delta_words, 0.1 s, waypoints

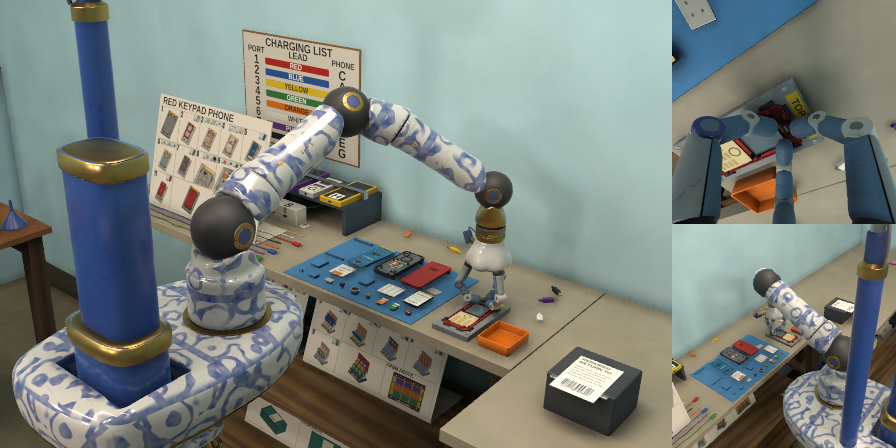R 309 824 1506, 1 100 0, 98 -1 -19, 16, tips 0 -16 133, 13 8 133, -14 8 133. Base. Camera 838, 0 39 92, 100 0 0

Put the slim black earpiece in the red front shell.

R up 3 away 1 tipaway 0 close 1t500501500i500500500m501499500 B501500500
